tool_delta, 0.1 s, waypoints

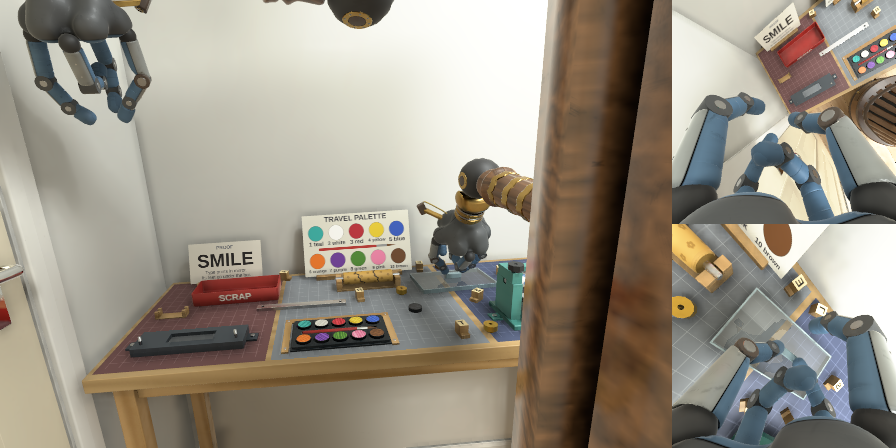R 274 358 867, -4 87 48, 100 0 9, 25, tips 0 -13 179, 60 0 179, 1 32 180, 26 0 113. L -358 -46 596, -10 92 37, 96 0 26, 30, tips 0 22 179, 50 0 179, 0 -27 179, 26 0 114. Camera 402, -1 25 97, 100 6 0

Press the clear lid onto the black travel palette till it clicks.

R509500483500500500485t500509495i500500500m499489496r500500500 L500500500500500500499t500500501i500500500m500500500r500500500
